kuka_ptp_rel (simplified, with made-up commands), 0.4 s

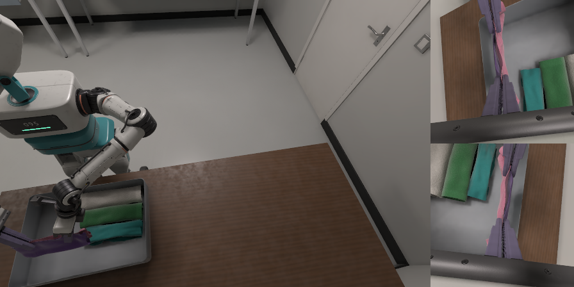R joints 104 29 -95 93 95 -62 -30, 557 -18 1021, 31 38 -87, 94 1 34, 3. L joints 118 40 -114 98 109 -53 -41, 555 106 1020, 32 -37 -87, -94 -1 -34, 4. Torso joints 347. Base. Camera 746 555 1888, -49 15 -86, 19 98 6

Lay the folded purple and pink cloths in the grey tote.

R: PTP_REL {A1 0.06, A2 0.12, A3 -0.12, A4 0.18, A5 -0.28, A6 0.00, A7 0.68}
R: GRIP(0.4)
L: PTP_REL {A1 -0.38, A2 0.03, A3 0.34, A4 -0.30, A5 0.32, A6 -0.04, A7 -0.97}
L: GRIP(0.0)
SET_base({forward 3.1, left 0.0, turn_left 1.31})
